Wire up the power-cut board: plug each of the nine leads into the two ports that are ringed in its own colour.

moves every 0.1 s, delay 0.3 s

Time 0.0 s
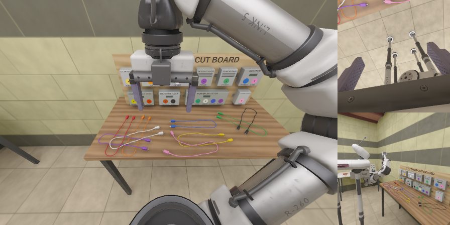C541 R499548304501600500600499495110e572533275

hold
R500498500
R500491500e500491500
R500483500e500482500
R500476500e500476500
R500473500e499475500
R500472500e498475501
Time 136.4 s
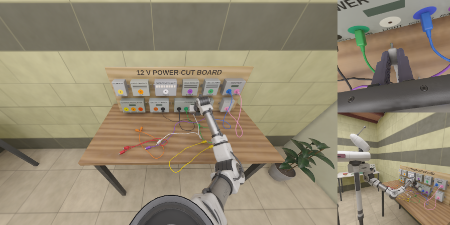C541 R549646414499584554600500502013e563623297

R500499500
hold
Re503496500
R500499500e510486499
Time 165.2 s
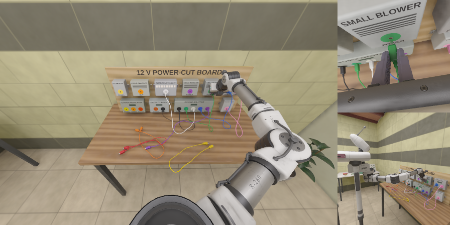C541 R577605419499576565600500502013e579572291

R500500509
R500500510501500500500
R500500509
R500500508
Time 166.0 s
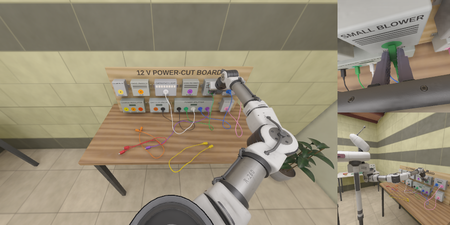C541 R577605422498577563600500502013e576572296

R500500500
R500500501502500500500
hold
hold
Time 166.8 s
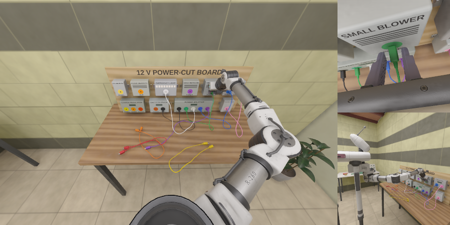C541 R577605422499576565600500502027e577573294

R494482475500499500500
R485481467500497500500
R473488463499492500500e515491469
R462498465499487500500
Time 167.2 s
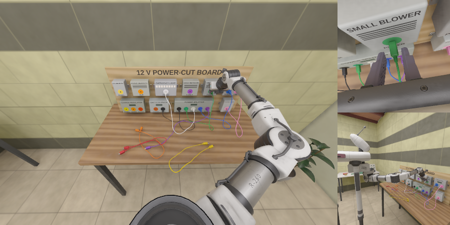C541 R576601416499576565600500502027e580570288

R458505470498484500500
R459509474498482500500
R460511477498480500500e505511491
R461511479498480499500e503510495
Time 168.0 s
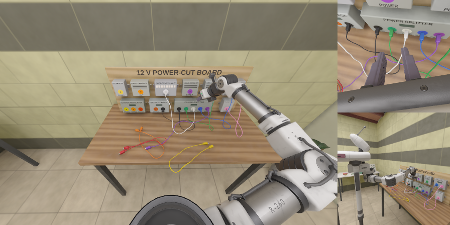C541 R546603393473578556590499544027e587574275

R462513482499481499500
R462514482499481499500e497512509
R462514483499480499500e496509511
R461514483499480499500e495507512
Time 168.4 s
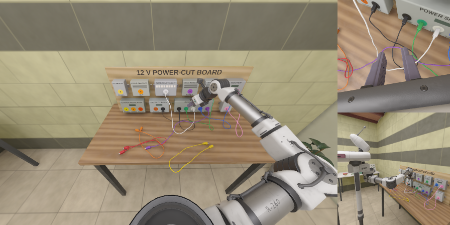C541 R530608385460580545574500567027e587579276

R462516483499481498500
R462514483499481498500
R461515483499481499500
R461515483499481499500e491508517
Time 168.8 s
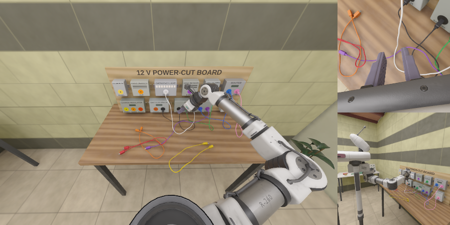C541 R514614378450581531552499585027e585583281

R462515483499481498500
R462514483499481498500
R461515483499480498500
R462515483500480498500e485505522
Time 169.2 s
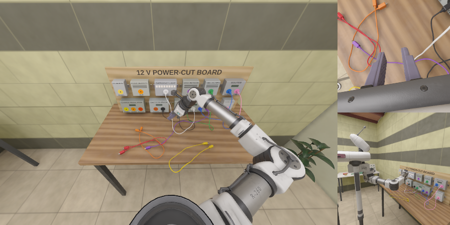C541 R498620371446583516527500596027e581586288

R462515483500481499500e484503522
R462514483500481499500
R462515482500481498500
R462514483500481498500
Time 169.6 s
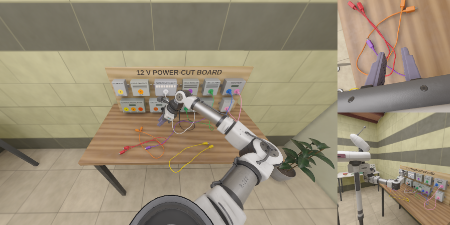C541 R482627363446584500499500600027e575589297

R461514482501481498500e475505525
R461514482501481499500e473503525
R461515482501481499500e472504524
R460515482500481499500e468505525
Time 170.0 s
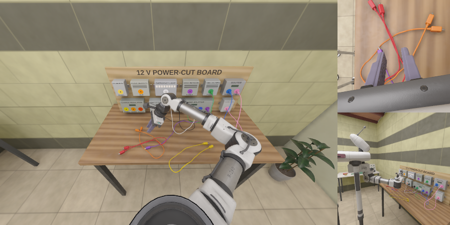C541 R466633356450585485471500596027e565592307

R457516480500483498500e466506524
R456516478501486499500e465506522
R461514481501491500500e472505516
R469510485501495500500e477504512
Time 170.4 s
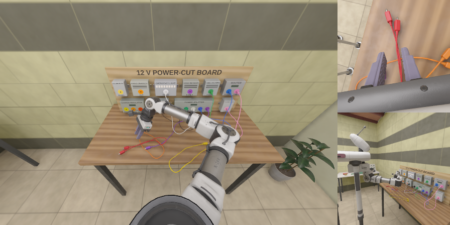C541 R450639348457586473447501585027e552594318

R479507490e484502508
R487504493
R494502497
hold
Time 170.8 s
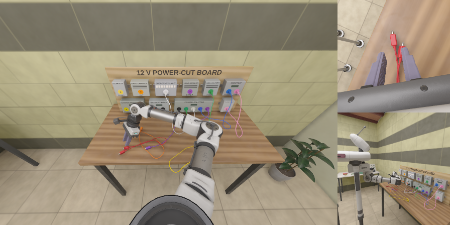C541 R436644341461587470439500579027e542596323

hold
hold
R497504497499500500495
R494510494499501500500
R491515491500503500500
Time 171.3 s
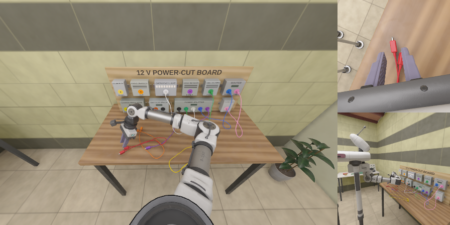C541 R435644341460587470439500579027e542596324

R490518490500504500500
R491520492500503500500e496508500
R494522495500502500500e498508499
R498521498e498508499
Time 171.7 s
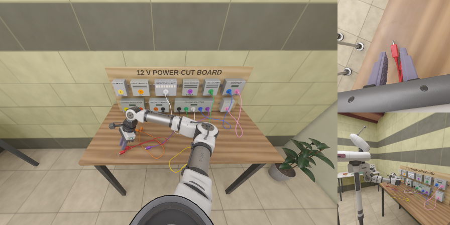C541 R432650337459587471442500581022e540599324

R501518500
R504511502
R504505503
R503501502
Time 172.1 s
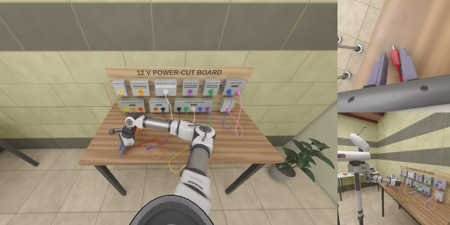C541 R430658336459587471443500582022e540603323

hold
hold
R500500500500500500478
hold
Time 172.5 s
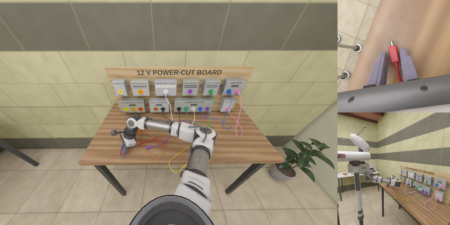C541 R431660337459587471443500582022e540603322

hold
hold
hold
hold
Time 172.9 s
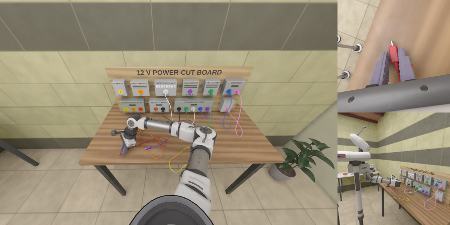C541 R431660337459587471443500582013e540603322

R500490500
R501479501500501500500
R503466504500505500500e507481501
R505458508500509500500e510477500
R507458511500514501500e514478497
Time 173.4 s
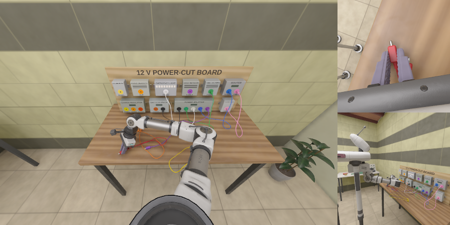C541 R432655337459587472444500583013e541602323

R509464513500518501500e515480495
R510470514499520501500
R510473515499520500500
R510476517500520500500
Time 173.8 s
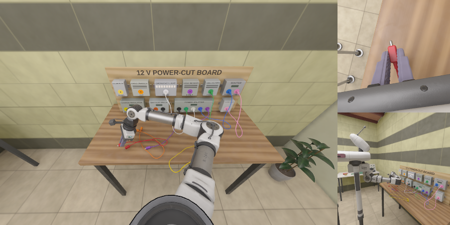C541 R434640341454586480460500592013e546593322

R512478518500520500500
R513480519500520501500e513484492
R514481520500520501500e513482492
R515484521500520500500
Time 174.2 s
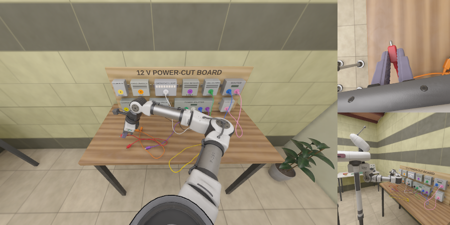C541 R439629348450586494489500599013e552586319

R516488523500520500500
R517490525500519501500
R518494525500519501500
R518498525500520500500e507488494
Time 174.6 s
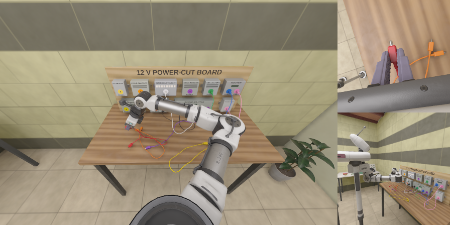C541 R445622357450586509518500598013e557580316

R518501525500520500500
R518504524501520500500
R517508524501520500500
R516510524500520500500
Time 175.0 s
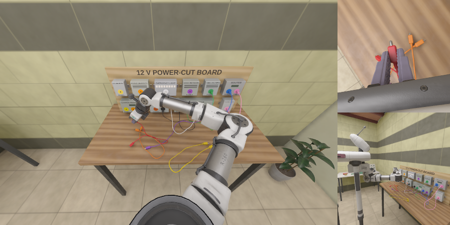C541 R452621367454586523545500589013e560576313

R516511524500520500500
R516513523500520500500e499499501
R516514522501520500500e496498503
R515515522500520500500e495499504
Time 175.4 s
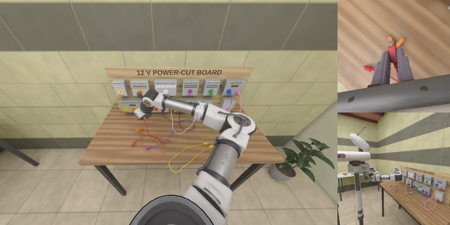C541 R459625377462586535569500573013e560576313

R514516522500520500500
R513517522500520500500
R513517522501520500500
R512517522501520500500
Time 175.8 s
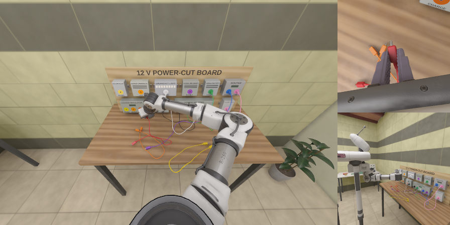C541 R465631387474585545587500550013e558576314

R512518523500520500500
R512519527500520500500e483508512
R512519532501519500500e480507513
R509515534501514500500e478508513
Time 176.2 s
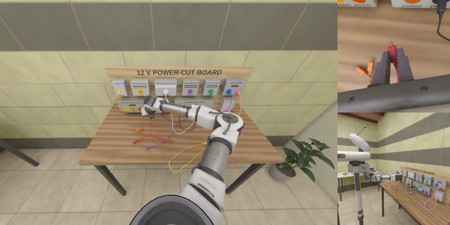C541 R470638396488585551597500523013e553580318

R505511532500508500500e480507511
R503504524500504500500e485504508
R501501514
R500500506
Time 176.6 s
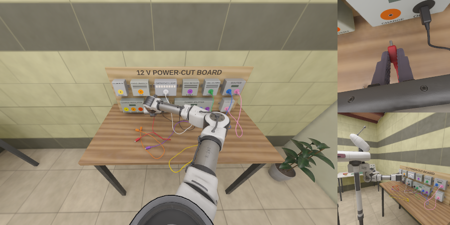C541 R474645410499585553600500502013e545583323

hold
hold
hold
hold
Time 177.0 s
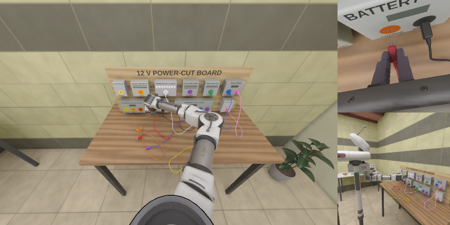C541 R474646414500585553600500501013e543584324

R501500503
R502500506500499501500
R502500508499499501500
R502500508
R501500508
R501500508
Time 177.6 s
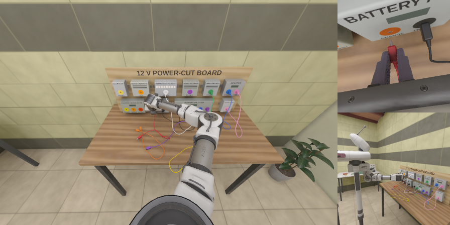C541 R475646415499585553600500502013e542585324

R500500508
R499500508
R500500509
R500500509
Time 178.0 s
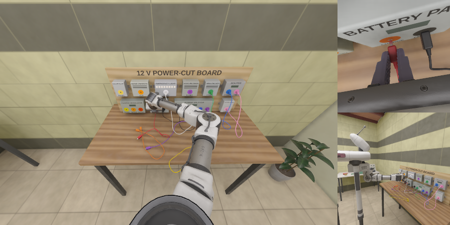C541 R475646419499585552600500502013e540585325

R500500509
R500500509
hold
hold
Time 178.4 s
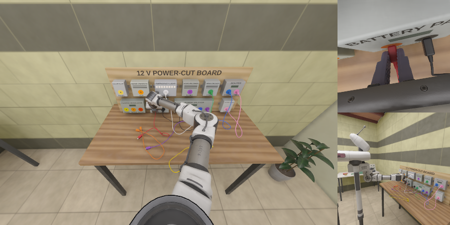C541 R475646421499586551600500502013e538586327

R501500505
R500500502503499500514e503498499
R500499501e502496500
hold
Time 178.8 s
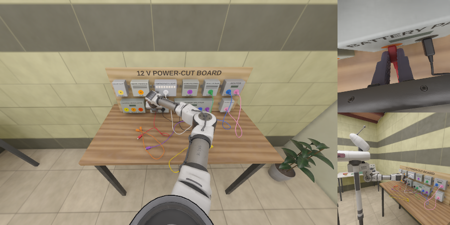C541 R475646421499587550600500502013e538586327

hold
R500498499
R501494493
R501488486
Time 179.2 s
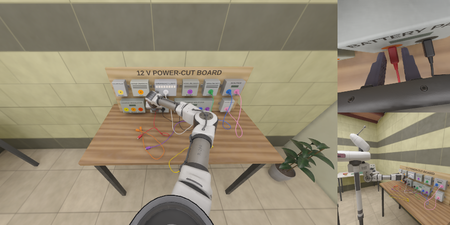C541 R475645421499586552600500502027e538584326

R500482479500495500500
R499481476500489500500
R499485479500485500500
R499490484500482500500
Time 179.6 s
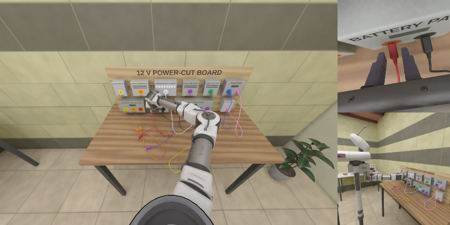C541 R475642417498585552600500503027e543582324

R499494487500481500500
R499496487500480500500
R498497487499480500500
R498497488499480500500e511497493
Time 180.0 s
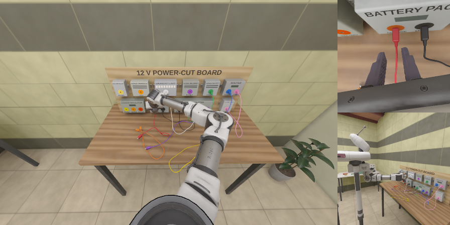C541 R475636409487585551597500526027e552581319

R498498488500481500500e510497493
R497498487500481500500
R498500487500480500500
R498499488500480500500
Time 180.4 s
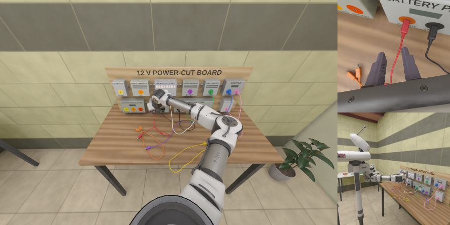C541 R474635404473586544585500552027e557582316

R498500487500481499500
R497500487500481499500
R497501487500480500500e502507498
R497501487500480500500e501506499
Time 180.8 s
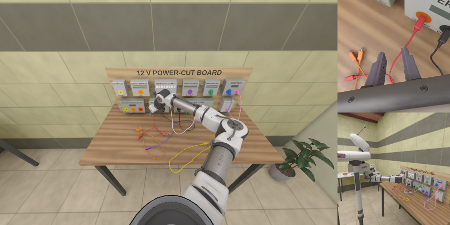C541 R473635398462586535568500574027e560585313

R497501487500480500500e500505500
R497501487500481500500e498508501
R497502488500481499500e497509501
R496502487500480499500e495508503
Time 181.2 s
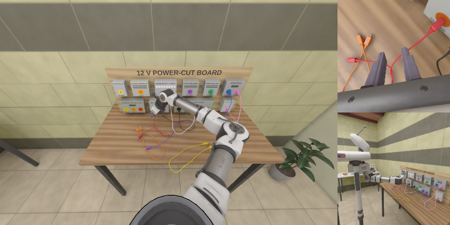C541 R472634392454586523544500590027e560587313

R496503487500480500500e494505505
R496502488500481500500
R496503488500481500500
R495503488500480499500
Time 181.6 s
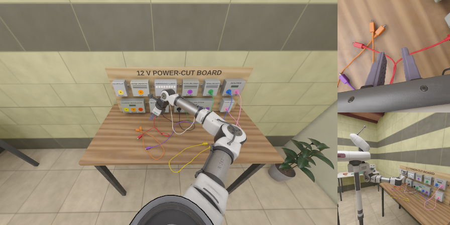C541 R470635387450586509517500599027e559590314

R494504488500480499500
R494504488500481500500
R494504489500481500500e489502507
R493504490500481500500e487498509
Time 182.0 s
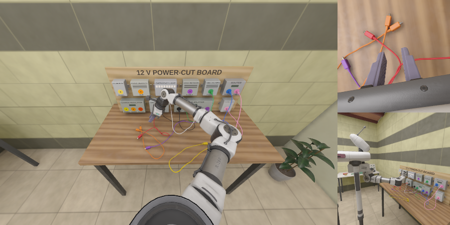C541 R469636382450586494489500599027e555592316

R492504490500480499500
R492505490500480499500
R491505491500481500500
R491506492501481500500
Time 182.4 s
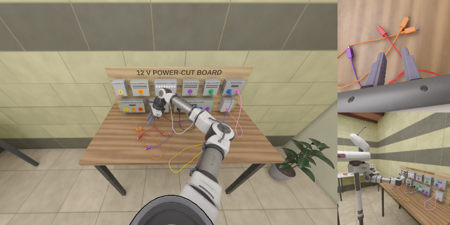C541 R466638378453586481462500592027e550593320

R490506492501481500500
R488506492500481500500e480498510
R487507494500484500500
R487508496500487499500
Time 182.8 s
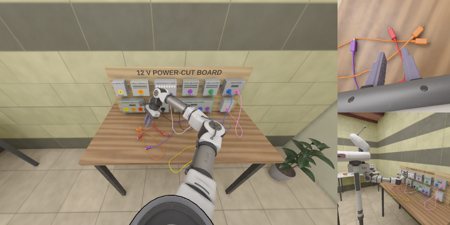C541 R462640374461586469437499578027e542594323

R488507497500492499500
R490505498500496500500
R494503500
hold
